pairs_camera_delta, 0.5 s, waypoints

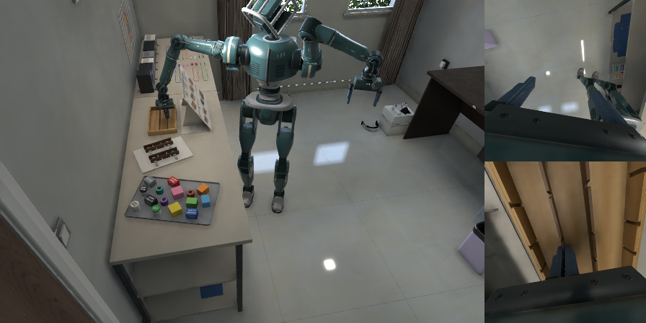R -499 -302 2021, 0 73 68, -98 12 -13, 3. L 563 -280 1431, 0 73 68, -98 -14 16, 110. Base. Camera 1984, 0 -73 -68

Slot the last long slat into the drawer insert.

R: position x=+0 y=+0 z=+0 grip=+10 | L: position x=+0 y=+0 z=+0 | base forward=+0 left=+0 turn_left=+0.0
